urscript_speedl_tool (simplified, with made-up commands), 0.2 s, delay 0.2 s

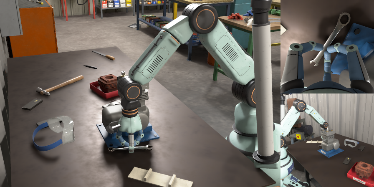R -40 697 1033, 0 100 1, -11 -1 99, 8, tips 0 -19 133, 7 5 132, -7 5 132. Base. Camera 711, 0 41 91, 100 0 0

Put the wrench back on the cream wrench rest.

speedl(in_tool([0.000, 0.000, 0.000, 0.00, 0.00, 0.00]), a=5)
rq_move(255)
set_thumb([0.000, 0.000, 0.000])
set_index([0.000, 0.000, 0.000])
set_middle([0.000, 0.000, 0.000])
set_base([0.000, 0.000, 0.00])
